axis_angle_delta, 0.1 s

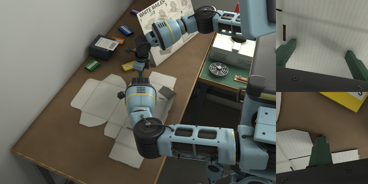R 559 -193 16, -1 2 -100, -1 -100 -2, 0. L 470 45 15, 0 0 -100, 0 -100 0, 100. Base. Camera 212 701 1015, 24 -60 -76, -92 -39 1

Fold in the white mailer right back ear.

right position: 0.1 0.1 -0.7; rotation: -0.41 -0.91 0.08 0.5; gripper: 0.0
left position: 0.0 0.2 -1.2; rotation: 0.92 0.02 -0.40 1.2; gripper: 10.0
base: 0.0 0.0 0.0
